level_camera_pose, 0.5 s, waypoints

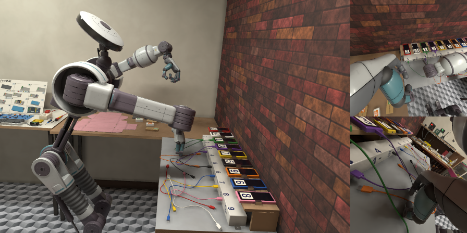R 72 700 1544, 1 100 -3, 4 -3 -100, 8, tips 24 38 133, 26 79 135, 9 54 92. L -27 288 1849, -33 81 -49, -90 -42 -8, 9, tips 24 -37 133, 26 -80 135, 9 -54 93. Base. Camera 707, 2 28 96, 100 -6 0
R518675636501600497504497400008t500500500i500500500m500500500 L493572712467581451410458492009t500500500i500500500m500500500 B500500500

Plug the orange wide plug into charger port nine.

R518677636501600497504497400007t500502498i501496498m500500499 Li499499500
